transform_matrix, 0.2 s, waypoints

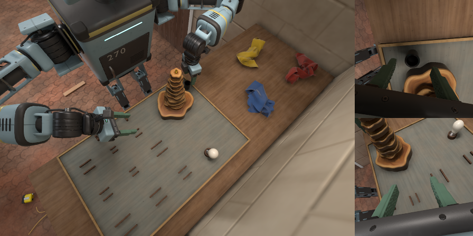R 423 -195 204, 17 69 -71, 97 -24 0, 62. L 352 187 106, 0 2 -100, 96 -30 0, 66. Base. Camera 706 -228 794, -29 29 -91, 64 76 4
right matrix: 0.173 0.970 0.172 0.423 0.685 -0.244 0.686 -0.195 0.708 -0.002 -0.707 0.204; gripper: 0.062
left matrix: 0.296 0.955 0.004 0.352 0.955 -0.296 0.017 0.187 0.017 -0.001 -1.000 0.106; gripper: 0.066
base: 0.000 0.000 0.000

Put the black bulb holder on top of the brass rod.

right matrix: 0.175 0.970 0.172 0.423 0.686 -0.245 0.685 -0.194 0.706 -0.002 -0.708 0.204
left matrix: 0.249 0.969 -0.004 0.348 0.969 -0.249 0.000 0.184 -0.001 -0.004 -1.000 0.101
